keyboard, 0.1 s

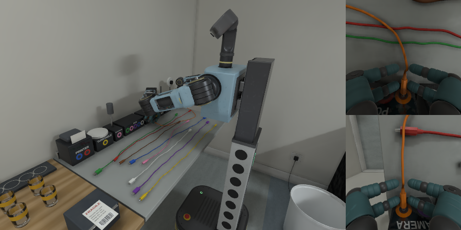R 74 548 1448, 3 100 -3, -52 -1 -85, 13, tips 19 -15 109, 19 15 109, -19 15 109, -19 -14 109. L -129 550 1118, 2 100 -1, -51 0 -86, 16, tips 19 17 109, 19 -15 109, -19 -15 109, -19 15 109. Base. Camera 566, 1 40 92, 100 -2 0

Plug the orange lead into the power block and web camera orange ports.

R> d4 f3 s2 L> d4 f3 s2 l1 x1 thumb 0 -2 -1
